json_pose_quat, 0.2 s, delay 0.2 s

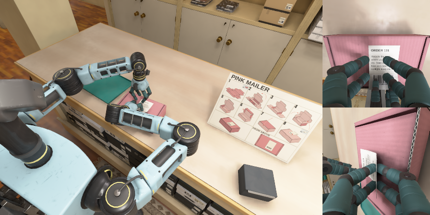R 493 -18 1001, 74 0 -67, -67 0 -74, 0, tips 19 -6 130, 19 6 130, -19 5 130, -19 -6 130. L 555 0 1029, -1 1 -100, 0 -100 -1, 23, tips 18 20 131, 19 -20 131, -19 -20 131, -19 21 131. Base. Camera 9 -379 1701, 60 28 -75, 45 -89 2
{"right": {"position": [0.493, -0.018, 1.001], "rotation": [0.288, -0.648, 0.644, -0.287], "gripper": 0.000, "thumb": [0.019, -0.006, 0.130], "index": [0.019, 0.006, 0.130], "middle": [-0.019, 0.005, 0.130], "ring": [-0.019, -0.006, 0.130]}, "left": {"position": [0.555, 0.000, 1.029], "rotation": [0.003, -1.000, 0.001, 0.004], "gripper": 0.023, "thumb": [0.018, 0.020, 0.131], "index": [0.019, -0.020, 0.131], "middle": [-0.019, -0.020, 0.131], "ring": [-0.019, 0.021, 0.131]}, "base": [0.000, 0.000, 0.000]}

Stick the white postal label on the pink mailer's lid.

{"right": {"position": [0.493, -0.018, 1.002], "thumb": [0.019, 0.005, 0.125], "index": [0.019, -0.009, 0.123], "middle": [-0.019, -0.009, 0.122], "ring": [-0.019, 0.012, 0.119]}, "left": {"position": [0.552, -0.020, 0.989], "rotation": [0.001, -1.000, 0.001, 0.002], "gripper": 0.024, "ring": [-0.019, 0.020, 0.131]}}
